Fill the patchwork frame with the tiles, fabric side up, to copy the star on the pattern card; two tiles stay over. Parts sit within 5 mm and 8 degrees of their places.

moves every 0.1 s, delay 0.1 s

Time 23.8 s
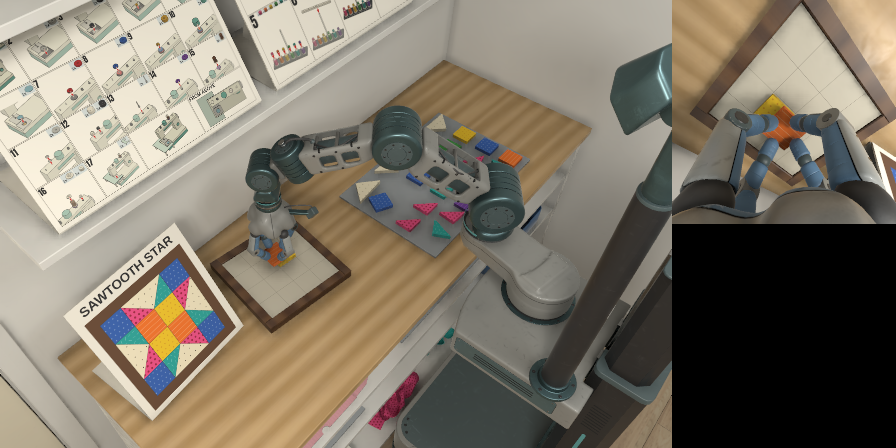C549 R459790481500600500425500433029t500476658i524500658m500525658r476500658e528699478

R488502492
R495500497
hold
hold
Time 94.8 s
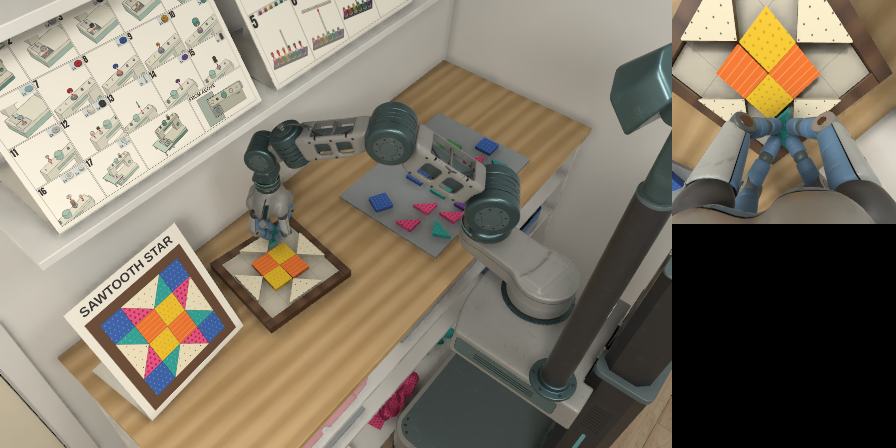C549 R459791497500600500434500575015t500482658i517500657m500517658r481500658e526701484

hold
hold
hold
R501503501500501500500
R501507500
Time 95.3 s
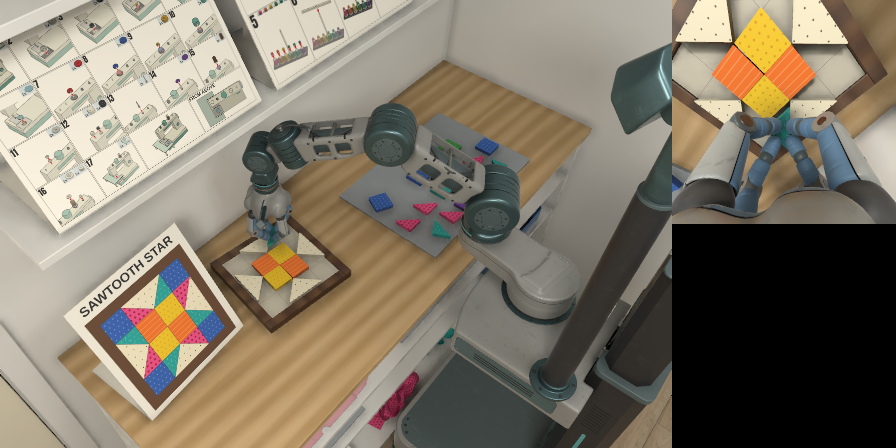C549 R458791497500600500434500575015t500482658i517500657m500517658r481500658e525702484

R501509500
R501508500
R500505498
R499503496
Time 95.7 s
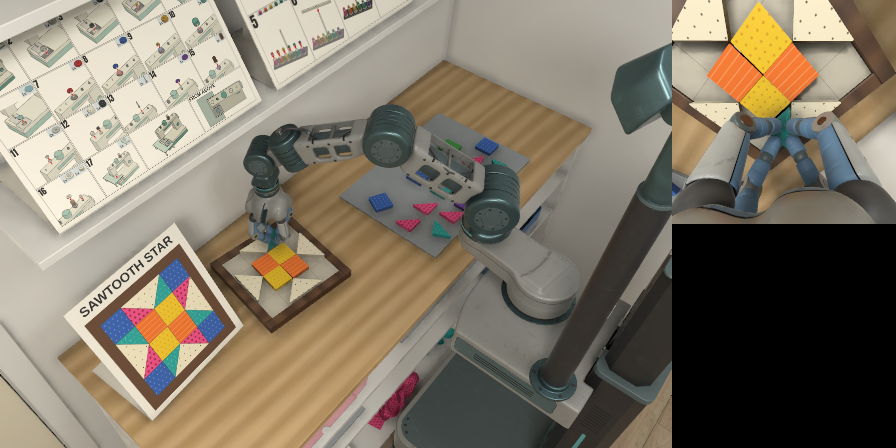C549 R458794497500600500434500575015t500482658i517500657m500517658r481500658e524703484

R499503497
R499503499
R500502500
hold
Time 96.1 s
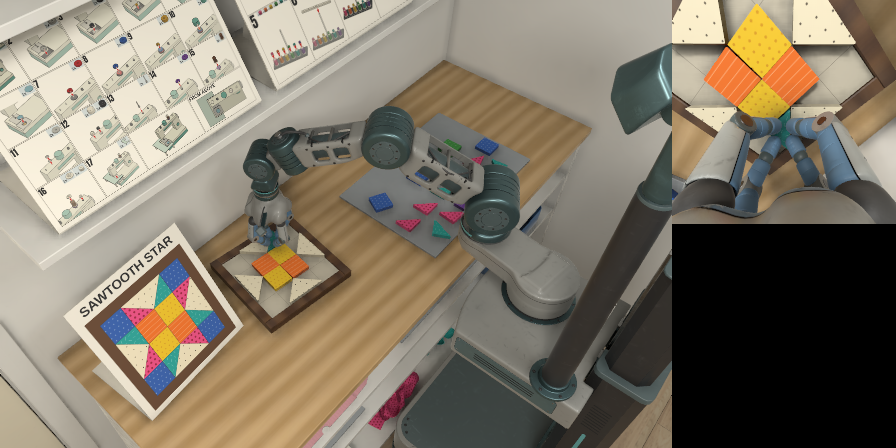C549 R458795496500600500434500575015t500482658i517500657m500517658r481500658e524703484

hold
R500499500
hold
R500499500
